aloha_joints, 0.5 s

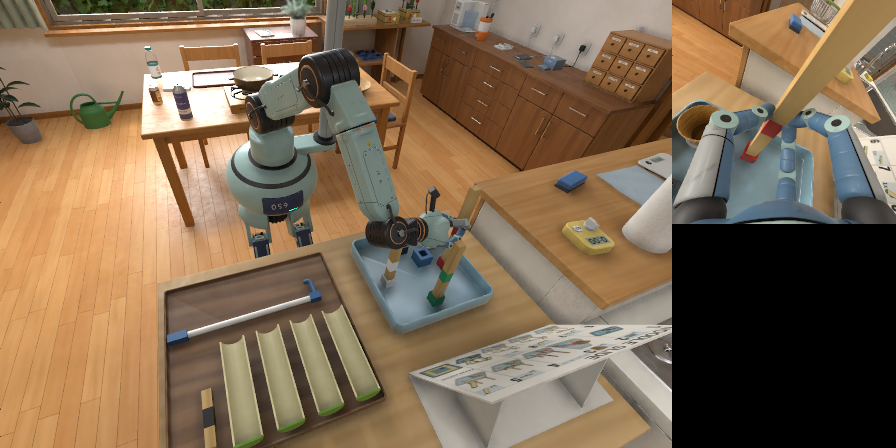R joints -14 44 92 -94 -69 130, 495 368 180, -7 95 -30, 100 7 -3, 13, tips 0 -20 147, 6 10 142, -6 10 142. Torso joints 283. Base. Camera 938 -187 773, -65 29 -70, 37 93 5
[-0.236, 0.772, 1.611, -1.648, -1.208, 2.267, 0.09, 0.000, -0.020, 0.147, 0.006, 0.010, 0.142, -0.006, 0.010, 0.142, 0.283, 0.000, 0.000, 0.000]

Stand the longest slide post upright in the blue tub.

[-0.236, 0.783, 1.604, -1.647, -1.207, 2.265, 0.00, 0.000, 0.003, 0.135, -0.005, -0.004, 0.131, 0.007, -0.005, 0.131, 0.283, 0.000, 0.000, 0.000]
